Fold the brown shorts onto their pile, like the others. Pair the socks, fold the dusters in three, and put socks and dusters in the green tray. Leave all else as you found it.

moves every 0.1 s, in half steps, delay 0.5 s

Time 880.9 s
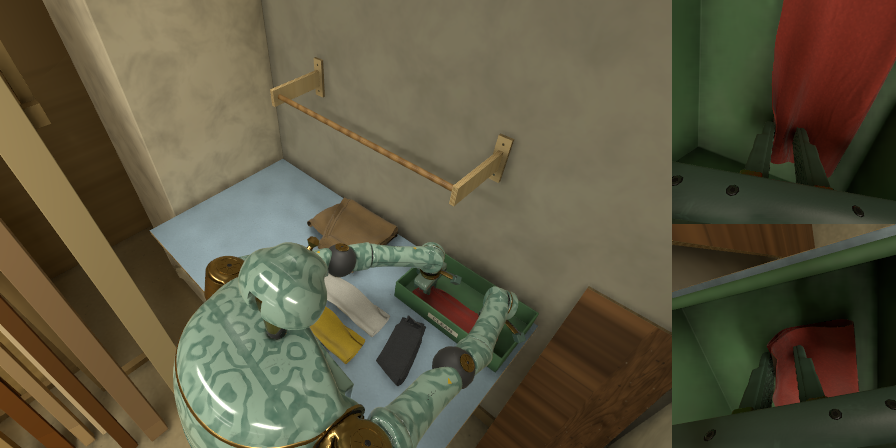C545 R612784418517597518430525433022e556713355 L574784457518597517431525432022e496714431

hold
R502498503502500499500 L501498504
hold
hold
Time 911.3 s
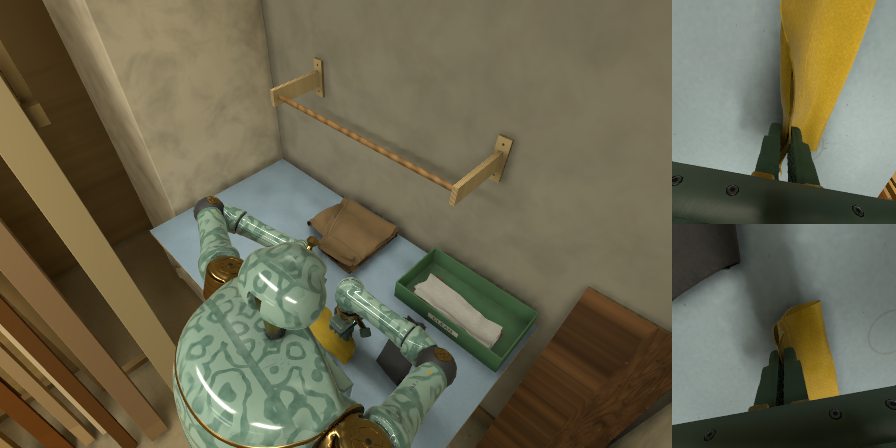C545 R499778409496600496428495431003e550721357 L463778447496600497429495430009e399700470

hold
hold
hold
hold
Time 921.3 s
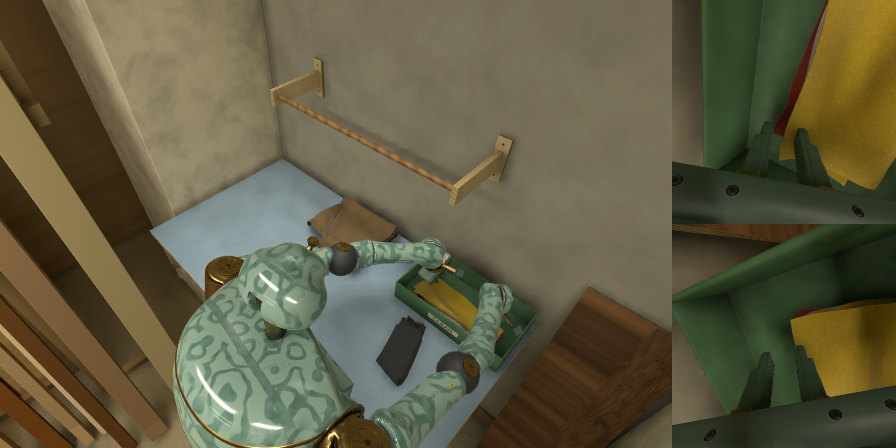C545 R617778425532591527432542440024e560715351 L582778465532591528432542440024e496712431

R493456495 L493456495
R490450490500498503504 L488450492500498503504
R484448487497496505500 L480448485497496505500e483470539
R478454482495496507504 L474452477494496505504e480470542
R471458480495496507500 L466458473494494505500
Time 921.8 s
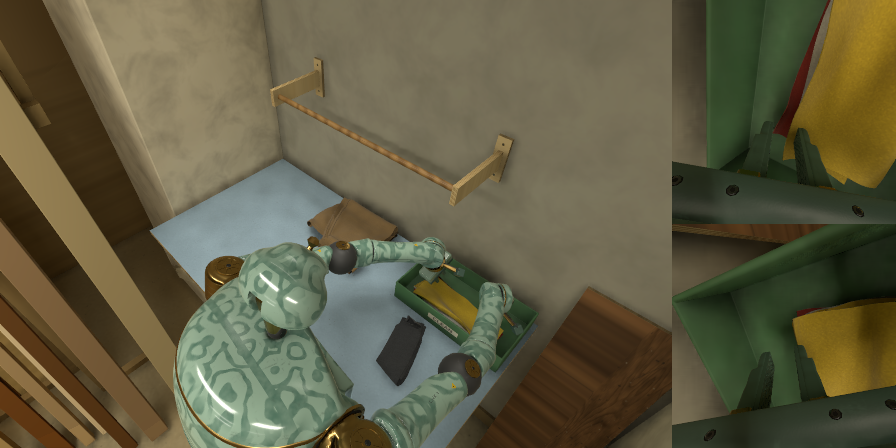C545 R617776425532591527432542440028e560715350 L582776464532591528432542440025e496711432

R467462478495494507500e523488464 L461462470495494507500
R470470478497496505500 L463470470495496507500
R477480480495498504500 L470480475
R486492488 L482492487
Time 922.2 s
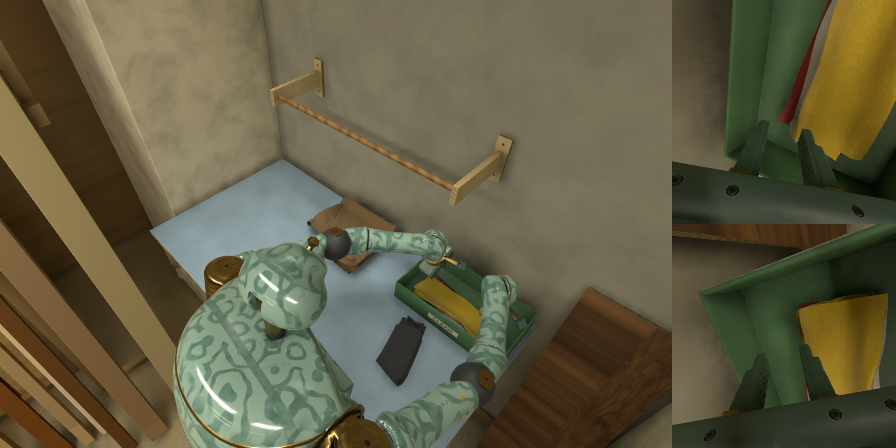C545 R614766423529592527432540438038e566713344 L579766462529592527432540438037e492707441

R495496497498498501503 L492498496498500501503
hold
hold
hold
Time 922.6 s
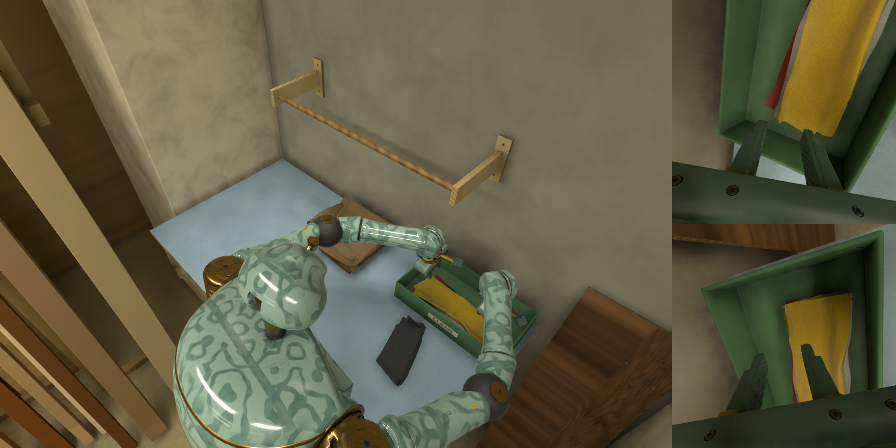C545 R608759418526593525433536435038e570711336 L572759456525594525433535435037e486702449

hold
R482494487500502503500 L479492496497500502500
R462488472497506505504 L457486494497500505503
R441482455495508509500 L434478491495502507500
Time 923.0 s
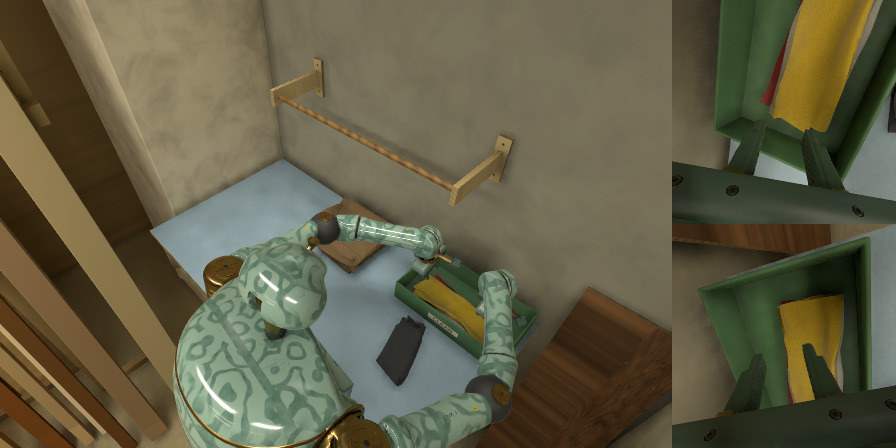C545 R607759417525594524433534434041e571711335 L570759455525594524433534435040e485701451

R429480446492508512503 L417474489492502509500
R425484442492508512500 L408474491490502510500
R425488442493510513503 L408478494490504510500
R425494442493510513500 L405484496492504512500
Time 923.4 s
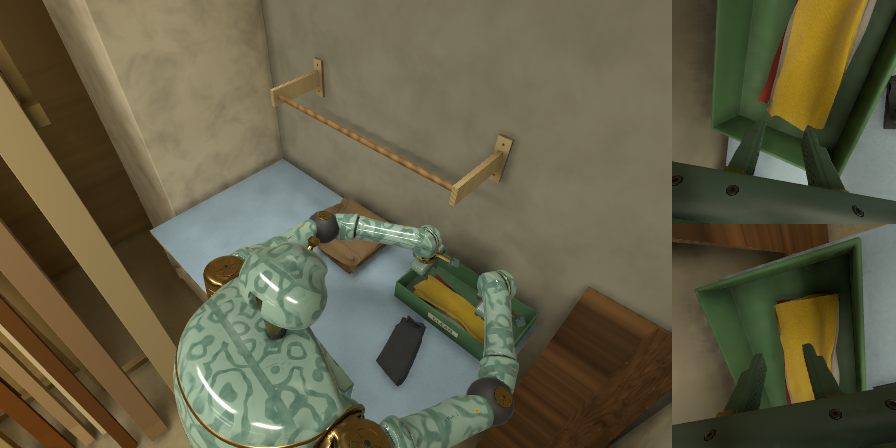C545 R604758414523595522431532435045e572712332 L566757454523595523432532434043e482700454

R428498445492510512500 L406488498493502511503e435478537
R429502446492510509500 L406492498492502509500
R429506446492510509504 L406492501492504509500
R429510446495510509500 L404494502492504509500
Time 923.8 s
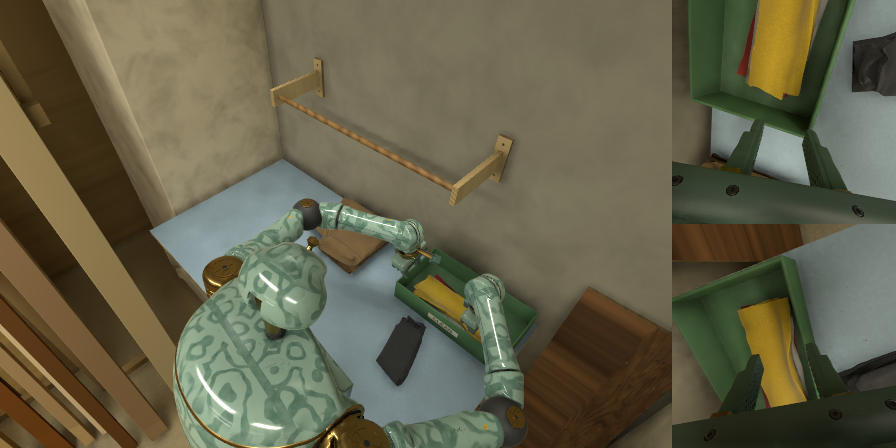C545 R589754403517597517425524438051e576711321 L548752452518597517429525434043e469697465

R433514448493512508500 L406494504493504508500
R433520448493512508500 L404494505493504508500
R432524450493510508504 L403496506495504509503
R433528448495510509500 L403496506493502511500
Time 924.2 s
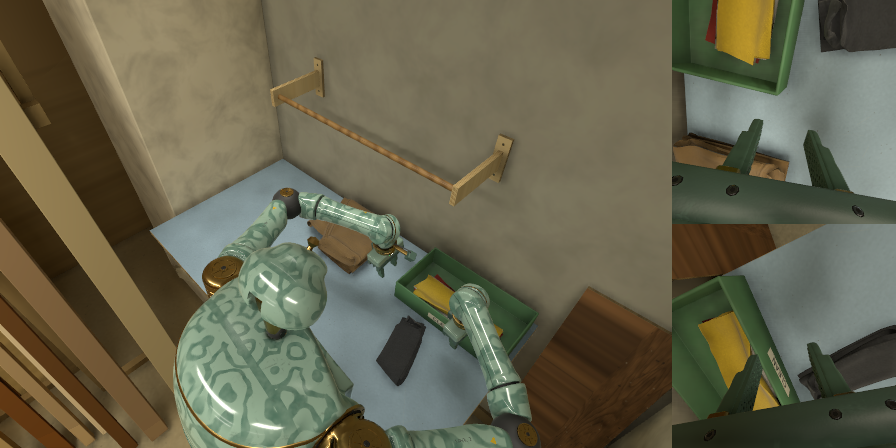C545 R576755392512599511420517442055e578710315 L531751452513598512426518435046e458694470

R434532450493512508500 L402496509492502509500
R436538451493512508500 L402498512492504509500
R439540456493510508503 L405498512493504508500
R453534463495508507500 L421498510495502507500
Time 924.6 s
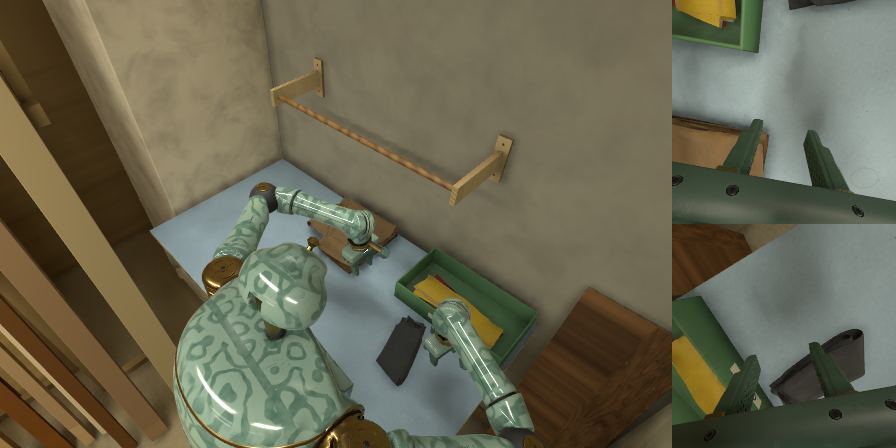C545 R562758381508599507415510449059e579709309 L512750453509599507424511436046e441693475

R466526473497506505500 L442498508497502505500
R482514487 L470500504
R493504495
L498500501
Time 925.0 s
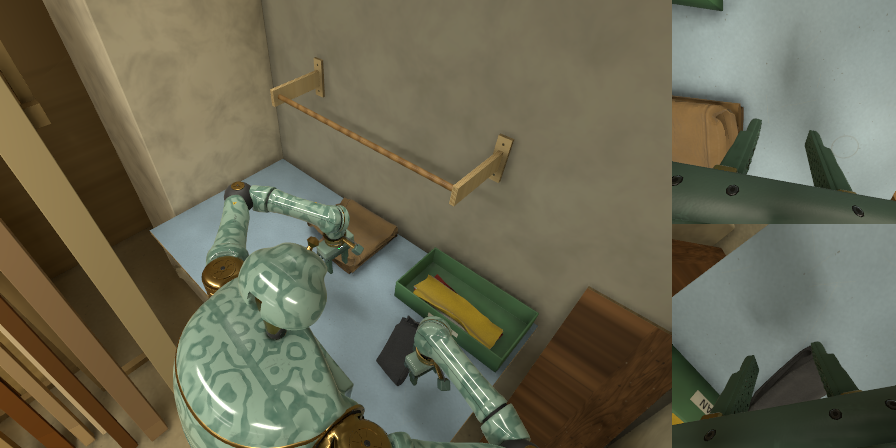C545 R547767370502600502410503456062e578712303 L489749455503600502421503438049e418692476

hold
B500500501
B500501511
B499504528
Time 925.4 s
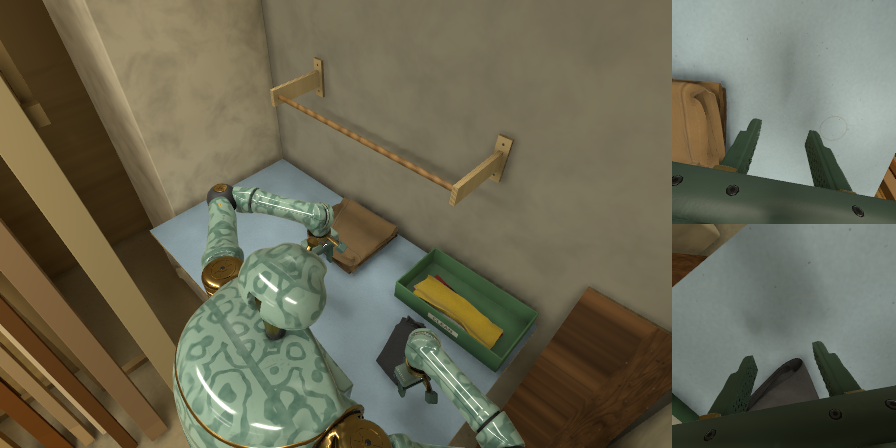C545 R542770366500600500409500459062e577714302 L481749456501600500421501439049e411692474

B498506545
B498507555
B498507557
B498507550
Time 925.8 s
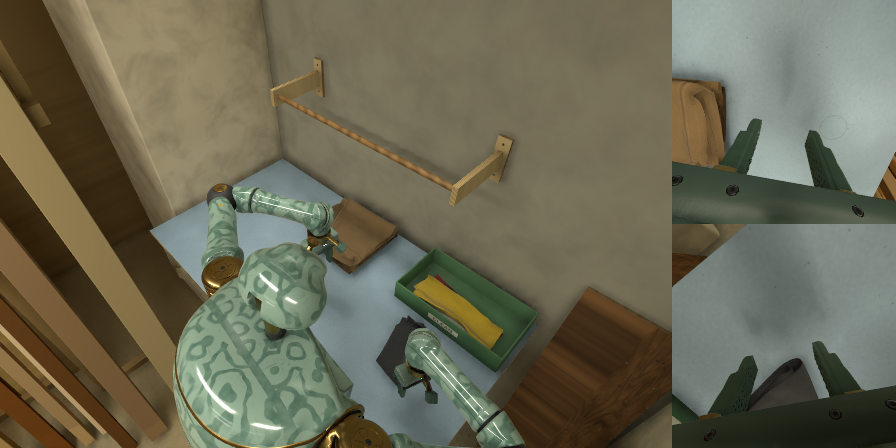C545 R542770366500600500409500458062e578714302 L481749457500600500421501439049e410692474

R502500499 B499505535
B499502516
hold
hold
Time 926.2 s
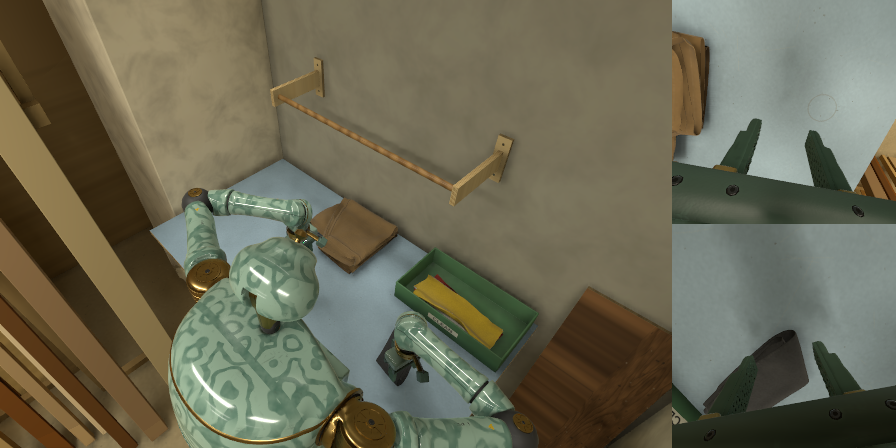C545 R536770380500600500416500446062e579714318 L463749461500600500430501428049e394692470

hold
hold
R498508501502500499500
R498520501
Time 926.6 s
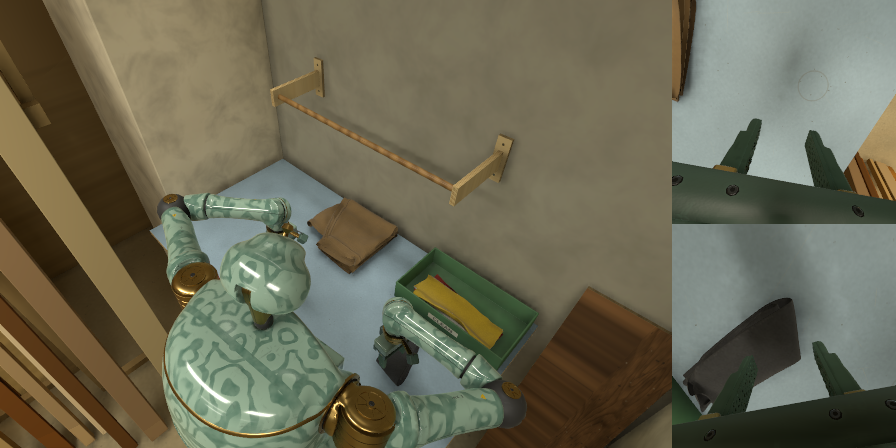C545 R531770388500600500421500439062e579714333 L451749462501600500437501423049e378692463

R498530501502500496500
R498538504503500495503
R498540504503500495500
R498540501503500495500
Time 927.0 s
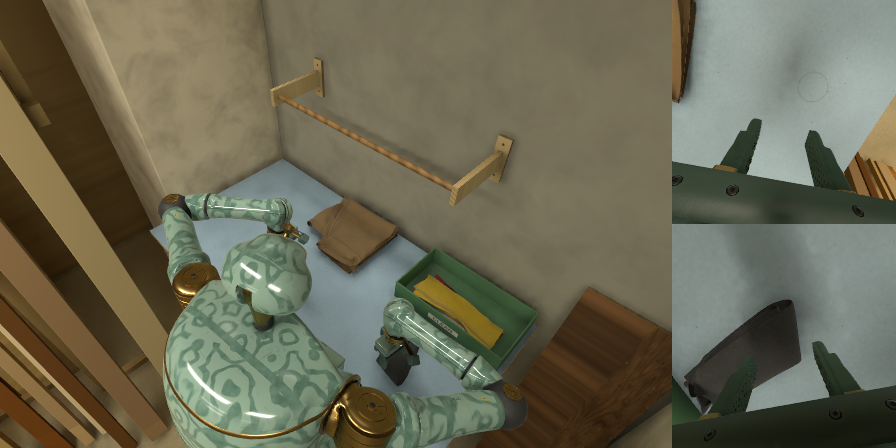C545 R531770388500600500420500439062e579714333 L451749462500600500436500423049e379692464

R500540500
R500540500
R499532498
R500522497
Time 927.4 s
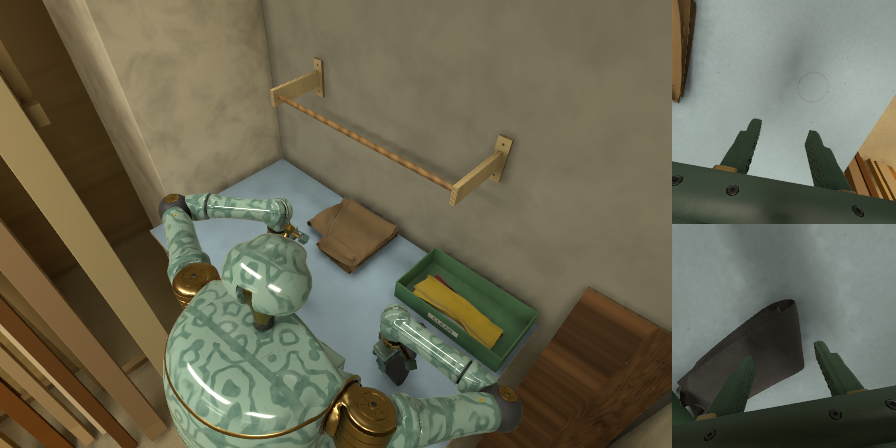C545 R531778388503600502420504439065e577720333 L451749462500600500436501423049e379692464

R502512499
hold
hold
hold
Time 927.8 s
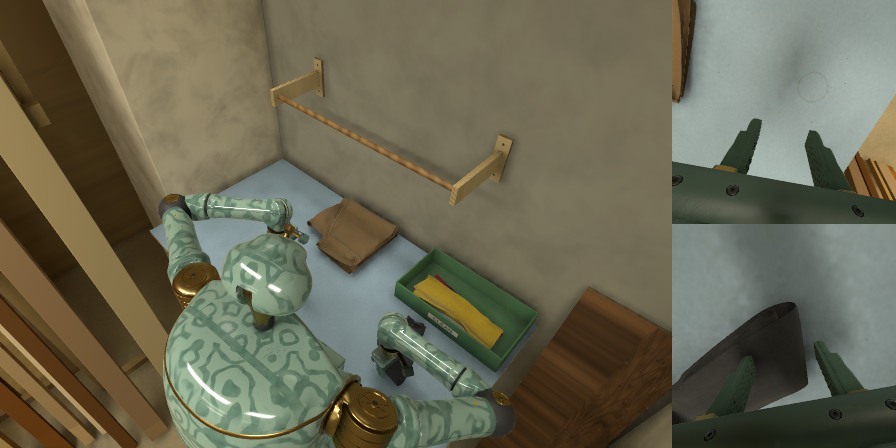C545 R531786389505600503421505440065e576724332 L451749462500600500436501423049e379692464

hold
R503506500500500500493
R504504502500500500487
R505504503500500500500
R504506502500500500493
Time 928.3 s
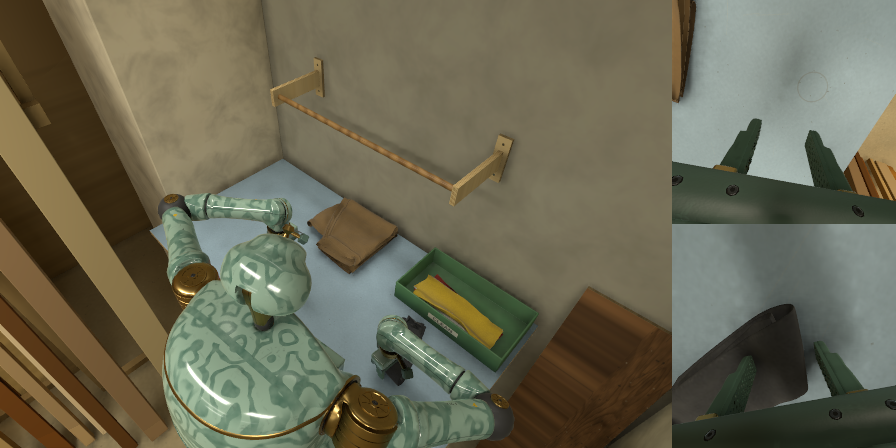C545 R531787389505600504421507440065e575725331 L451749462500600500436501423049e379692464

R505506503
R506506501499500498493
R507504502500500497500
R505506503502500499494
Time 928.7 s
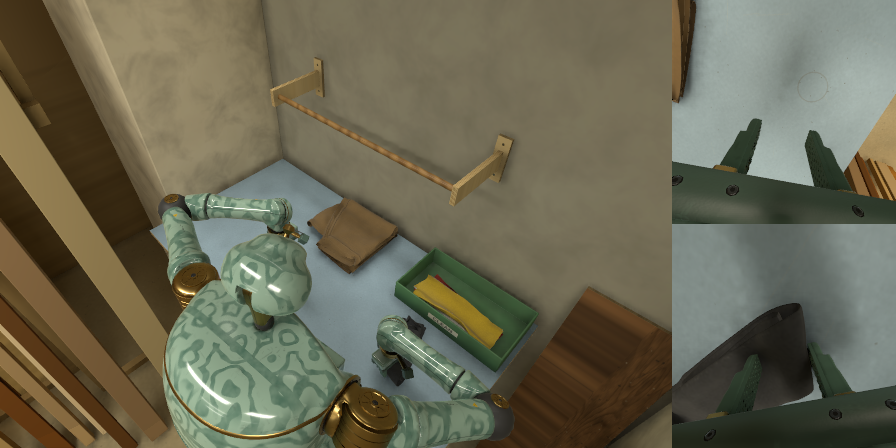C545 R532787389506600505421508440052e575725331 L451749462500600500436501423049e379692464

R507506502502500499500
R506504501502500499494
R507506502500500497500
R505506503500500497495
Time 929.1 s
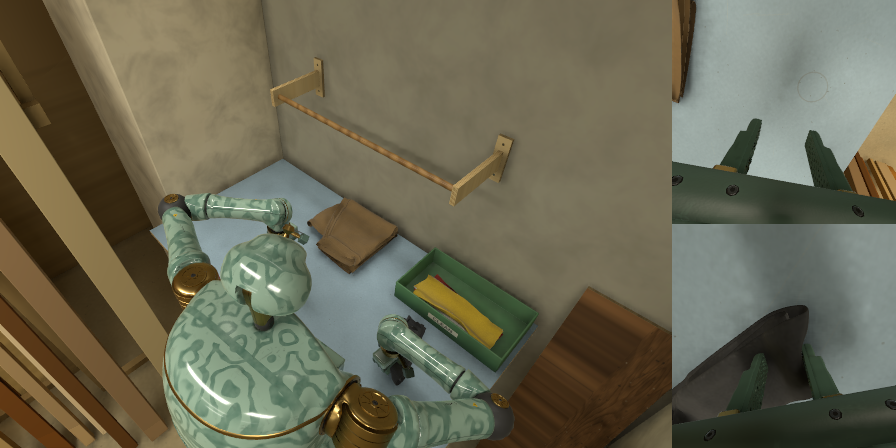C545 R533787390508600506421510440038e575725332 L451749462500600500436501423049e379692464

R505504503502500496500
R504506502502500496496
R507506502502500496500
R506504501503500498500
